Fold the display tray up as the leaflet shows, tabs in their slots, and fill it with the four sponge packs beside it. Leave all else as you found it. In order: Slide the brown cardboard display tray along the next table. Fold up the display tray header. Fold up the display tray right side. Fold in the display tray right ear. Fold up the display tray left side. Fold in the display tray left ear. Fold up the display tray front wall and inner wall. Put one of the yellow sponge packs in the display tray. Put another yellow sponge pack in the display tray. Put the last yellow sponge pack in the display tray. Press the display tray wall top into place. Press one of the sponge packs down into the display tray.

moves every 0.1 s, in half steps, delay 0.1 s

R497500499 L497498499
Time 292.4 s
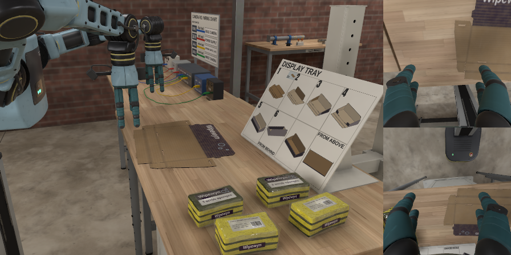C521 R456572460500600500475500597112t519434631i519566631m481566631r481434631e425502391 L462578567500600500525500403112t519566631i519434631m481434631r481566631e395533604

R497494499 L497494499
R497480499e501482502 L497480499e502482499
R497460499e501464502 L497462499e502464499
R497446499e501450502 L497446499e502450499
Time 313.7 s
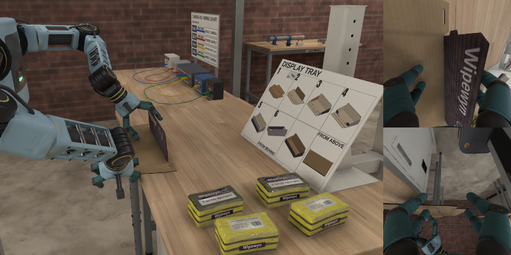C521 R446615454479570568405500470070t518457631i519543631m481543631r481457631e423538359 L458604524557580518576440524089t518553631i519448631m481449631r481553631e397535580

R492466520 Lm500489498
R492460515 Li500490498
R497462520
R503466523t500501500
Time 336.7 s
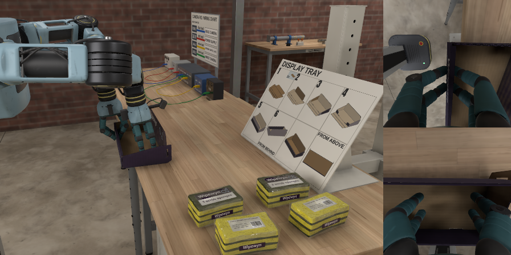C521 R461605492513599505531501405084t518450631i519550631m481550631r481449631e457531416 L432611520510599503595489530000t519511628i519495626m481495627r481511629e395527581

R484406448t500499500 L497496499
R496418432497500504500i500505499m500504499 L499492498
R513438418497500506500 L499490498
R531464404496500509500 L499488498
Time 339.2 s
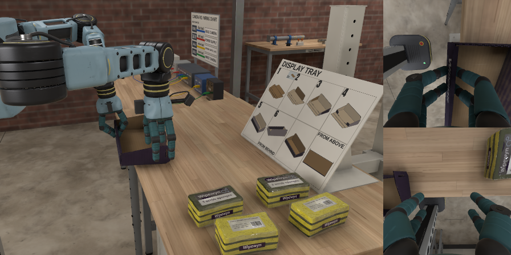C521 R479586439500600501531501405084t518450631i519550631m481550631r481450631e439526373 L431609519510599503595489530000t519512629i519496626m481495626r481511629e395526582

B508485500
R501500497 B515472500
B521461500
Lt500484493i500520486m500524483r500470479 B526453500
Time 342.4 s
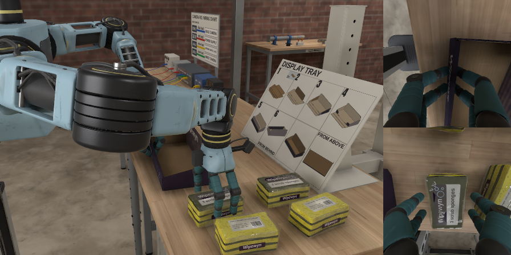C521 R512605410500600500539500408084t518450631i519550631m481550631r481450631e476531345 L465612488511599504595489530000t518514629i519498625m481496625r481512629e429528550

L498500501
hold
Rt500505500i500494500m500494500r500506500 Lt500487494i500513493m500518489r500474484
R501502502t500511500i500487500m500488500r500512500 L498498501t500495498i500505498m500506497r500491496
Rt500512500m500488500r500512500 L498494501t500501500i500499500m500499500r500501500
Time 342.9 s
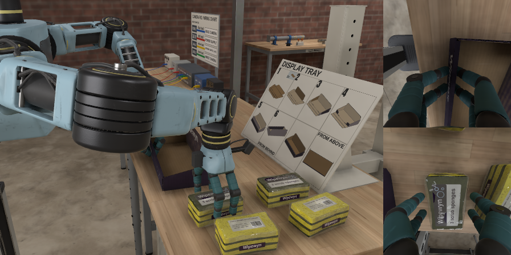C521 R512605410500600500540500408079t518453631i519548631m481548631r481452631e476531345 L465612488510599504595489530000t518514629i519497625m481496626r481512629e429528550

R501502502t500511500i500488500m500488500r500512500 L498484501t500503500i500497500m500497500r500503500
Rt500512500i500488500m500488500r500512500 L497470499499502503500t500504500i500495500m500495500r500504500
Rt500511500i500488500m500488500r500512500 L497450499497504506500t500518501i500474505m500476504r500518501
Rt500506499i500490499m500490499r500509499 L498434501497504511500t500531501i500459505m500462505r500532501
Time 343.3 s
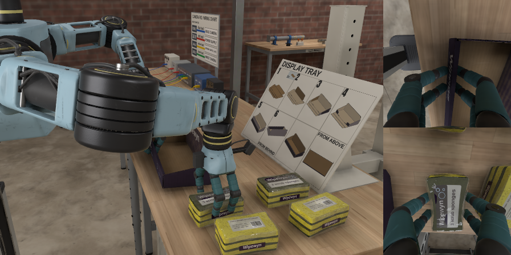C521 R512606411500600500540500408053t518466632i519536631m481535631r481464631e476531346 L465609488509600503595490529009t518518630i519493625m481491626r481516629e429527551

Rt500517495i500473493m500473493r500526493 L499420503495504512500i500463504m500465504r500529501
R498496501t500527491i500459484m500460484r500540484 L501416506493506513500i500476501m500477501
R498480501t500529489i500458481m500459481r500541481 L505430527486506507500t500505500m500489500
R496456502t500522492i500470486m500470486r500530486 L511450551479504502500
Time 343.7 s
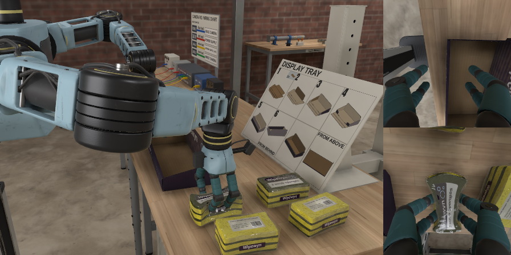C521 R512605410500600500540500408021t518480628i519517628m481517628r481482628e476531346 L465595489503600500596497527076t518547631i519455631m481456631r481546631e426522553

R496428502t500513497i500482493m500482493r500518493 L516474577469502496500
R494406506t500507500i500490498m500490498r500511498 L519488596464500492500
R481404515500504500500t500504500i500494499m500493499r500507499e497466499 L520498607460500489500i500499500m500499500e394526547
R463412529500510500500t500504500i500495499m500495499r500505499 L522500606459498488500
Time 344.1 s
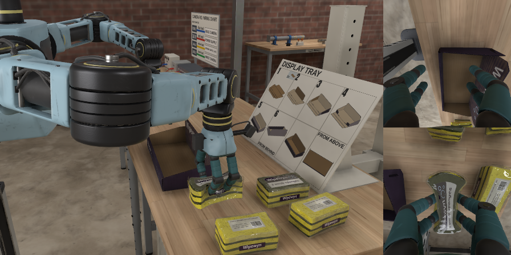C521 R512593411500600500540500408022t518480630i519518630m481518630r481481629e475529344 L469591502505598481597500525079t518548631i519453631m481453631r481547631e412524561

R441432547500516500500t500504500i500495499m500495499r500505499 L521508600462498488500
R425450564498518501500t500503500i500496499m500496499r500503500 L519520587465500489500
R421468582498518501500t500503500i500496499m500496499r500503500 L515550558476500493500
R429482592499516503500t500503499i500496499m500497499r500503499 L510578527
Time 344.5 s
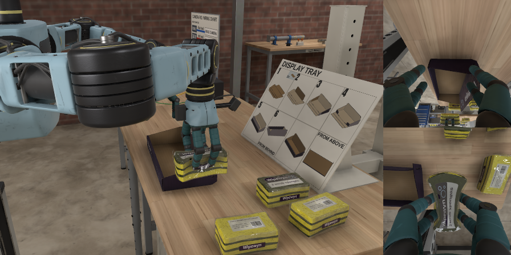C521 R502581420501600500531500405030t518477631i519523631m481523631r481477631e476524346 L473593518510591459597500526079t518548631i519452631m481452631r481547631e397529567

R442494603501510502500i500496499r500503499 L504588500
R455500612t500503499i500496499m500496499 L502578487
R461504618m500496499r500503499e543484611 L501554481
R464506621i500496499 L500530479
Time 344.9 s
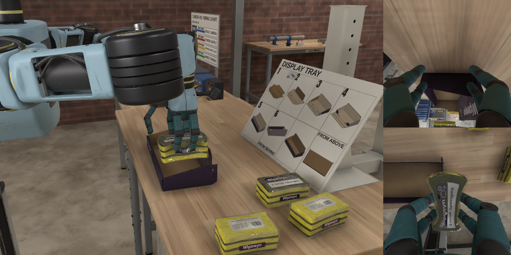C521 R493580438500600499526499403033t518476631i519525632m481525631r481475631e484521360 L474607519511589456597501526080t518548631i519452631m481452631r481547631e398534566

R464506621m500496499
R464508621 L500502491
R465508622
R465508622m500496499
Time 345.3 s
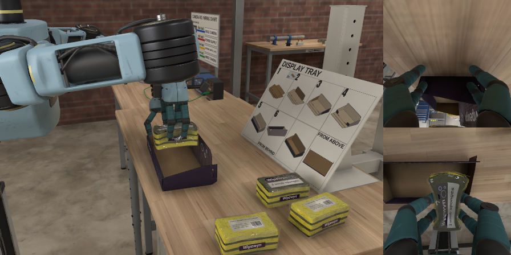C521 R487582459500600499526499403034t518476631i519526632m481525631r481474631e489519381 L474609517511589456597500526080t518548631i519452631m481452631r481547631e400535566

R466510624t500503500
R466512624
R467516622r500503500
R470520613
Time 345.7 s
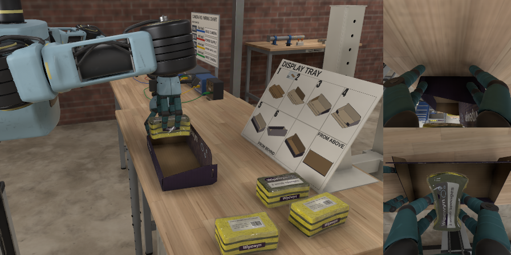C521 R482583478500600499526499403034t518475632i519526632m481525631r481475631e488521403 L475609517512589456597500526080t518548631i519452631m481452631r481547631e400535566

R476518587
R485514558i500496499
R493506529
hold
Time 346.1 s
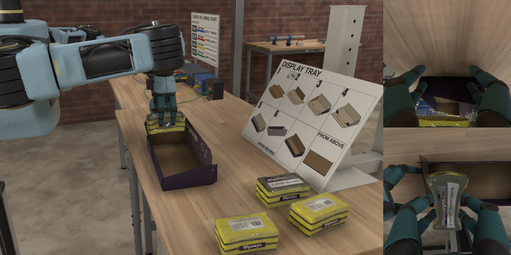C521 R478586496500600499526499403034t518476632i519526632m481525631r481474632e483524419 L475609517512589456597500526080t518548631i519452631m481452631r481547631e400535566

hold
hold
hold
hold
hold
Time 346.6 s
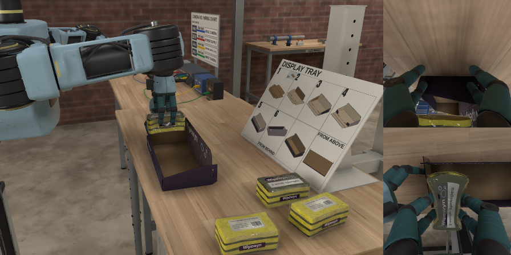C521 R478587497500600500526500403034t518476632i519526632m481525631r481474632e482524420 L475609517512589456597500526080t518548631i519452631m481452631r481547631e400535566

R500500496 L498498496
R501500493 L497498495
hold
hold
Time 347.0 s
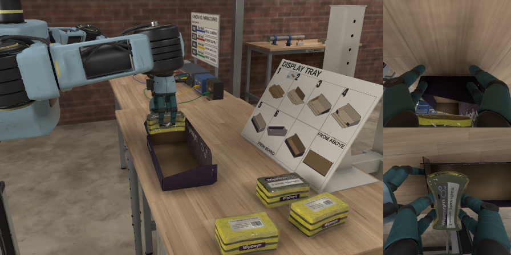C521 R478587496500600500526500403034t518476632i519526632m481525631r481474632e482524420 L474609517512589456597500526080t518548631i519452631m481452631r481547631e400535566

hold
hold
R509532504
R519564510
R516580509
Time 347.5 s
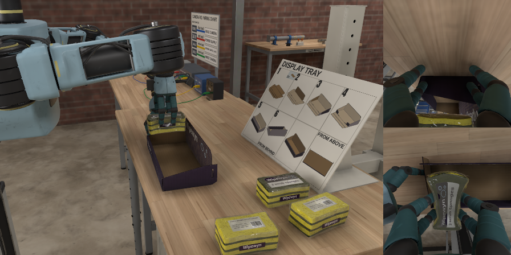C521 R478588496500600500526500403034t518476632i519526632m481525631r481474632e482525420 L474609517512589456597500526080t518548631i519452631m481452631r481547631e400535566

R510572506
R501556506
R496542509
R496530509
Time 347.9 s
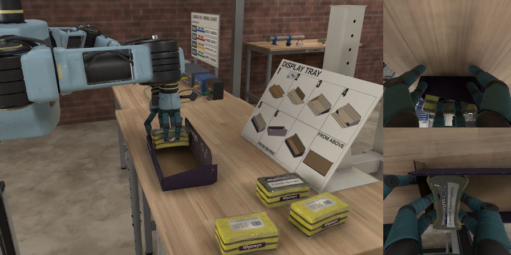C521 R481601499500600500526500403034t518476632i519526631m481525631r481474632e481532423 L475609517512589456597500526080t518548631i519452631m481452631r481547631e400535566

R495520507
R496512502
R497506499
Lr500501500
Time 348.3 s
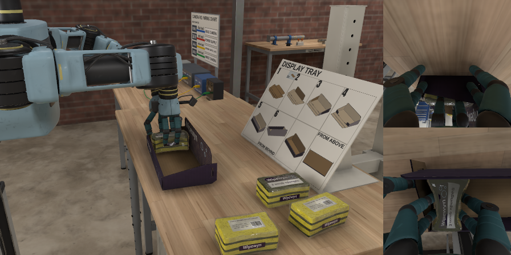C521 R480605500500600500526500403033t518477632i519526631m481525631r481474632e479534425 L474609517512589456597500526080t518548631i519452631m481452631r481547631e400535566

hold
Lm500499500r500501501
R498502496m500497499
R501498493t500496500i500500499m500501500r500499500
R501490488t500488500i500508500m500510500r500491500 Lr500501500
R501474488t500483500i500513500m500514500r500486499
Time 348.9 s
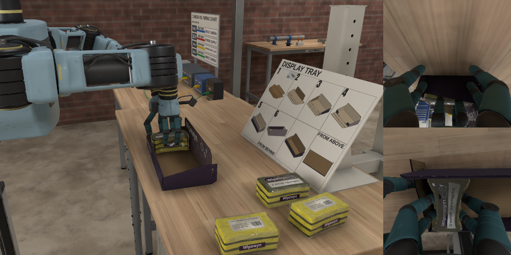C521 R480605500500600501526501403034t518477632i519527631m481526631r481474632e480534424 L474609517512589456597500526080t518548631i519452631m481452631r481548632e400535566

R500456491t500484499i500513500m500514500r500487499
R501432488t500487499m500509500
R503418480i500504500m500504500r500496500
R513428448t500498500
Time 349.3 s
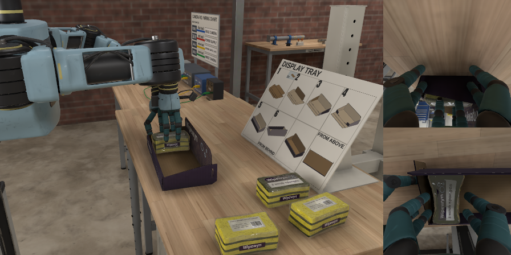C521 R481600499500600500526500403061t518461631i519539632m481539631r481461631e481531423 L474609517512589456597500526080t518548631i519452631m481452631r481548631e400535566

R521450416t500502500
R530472389
R533482378e533480392
R533490374e525482385
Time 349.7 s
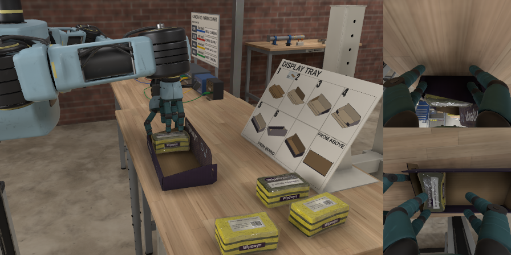C521 R484589487501600501526501403067t518458631i519541631m481541631r481459631e486525410 L474609517512589456597500526080t518548631i519452631m481452631r481548631e400535566

R533490374
R533492374
R533492374498502501500
R533492374
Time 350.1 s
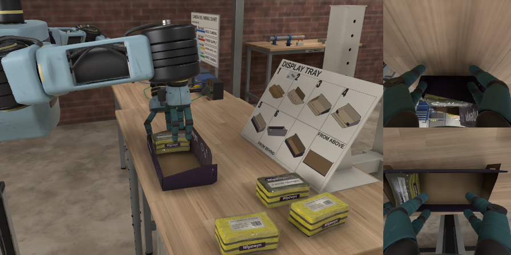C521 R490587466501600501526501403067t518458631i519541631m481541631r481459631e490522389 L474609517512589456597500526080t518548631i519452631m481452631r481548631e400535566

R533492374
R534492376
R534492376
R539496377
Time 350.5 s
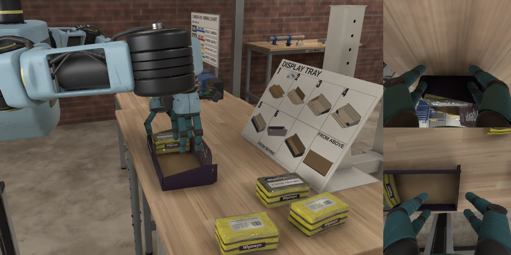C521 R495586447501600501525501403067t518458631i519541631m481541631r481459631e487522368 L474609517512589456597500526080t518548631i519452631m481452631r481548631e400535566

R545498379e456506408
R553504382e455508420
R559506385e457510432
R563508388497502499500e457508441
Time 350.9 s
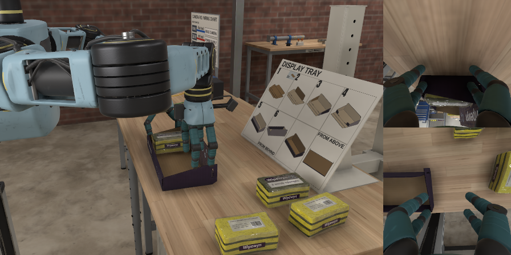C521 R504585424500600501525501403067t518458631i519541631m481541631r481459631e480523351 L474609516512589456597500526080t518548631i519452631m481452631r481548631e400535566

R561508389
R561508389
R561506389
R563508388
